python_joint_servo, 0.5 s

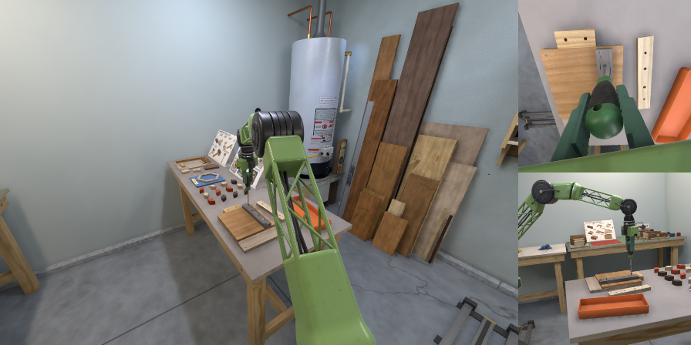R joints -3 44 65 0 71 -31, 1023 51 202, 0 0 -100, 56 -83 0, 32. Torso joints 552. Base. Camera 31 177 670, 91 -17 -38, -19 -98 0
arm.servo_j([-0.053, 0.776, 1.132, 0.002, 1.239, -0.546])
arm.gripper.move(0.032)
torso.move(0.552)
base.move(0.000, 0.000, 0.000)

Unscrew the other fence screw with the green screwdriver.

arm.servo_j([-0.054, 0.775, 1.136, 0.000, 1.233, -1.341])
arm.gripper.move(0.023)
